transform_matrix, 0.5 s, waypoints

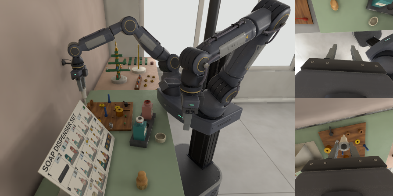R 583 -350 197, 0 0 -100, -60 -80 0, 36. L 382 292 281, 0 0 -100, -63 -78 0, 46. Base. Camera 768 644 672, -47 -73 -50, -84 54 0
right matrix: 0.801 -0.598 0.001 0.583 -0.598 -0.801 -0.001 -0.350 0.002 0.001 -1.000 0.197; gripper: 0.036
left matrix: 0.778 -0.629 -0.001 0.382 -0.629 -0.778 -0.002 0.292 0.000 0.002 -1.000 0.281; gripper: 0.046
base: 0.000 0.000 0.000

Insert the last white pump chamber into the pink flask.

right matrix: 0.770 -0.638 -0.003 0.486 -0.638 -0.770 0.001 -0.205 -0.003 0.001 -1.000 0.283; gripper: 0.028
left matrix: 0.778 -0.629 -0.001 0.382 -0.629 -0.778 -0.001 0.293 0.000 0.001 -1.000 0.281
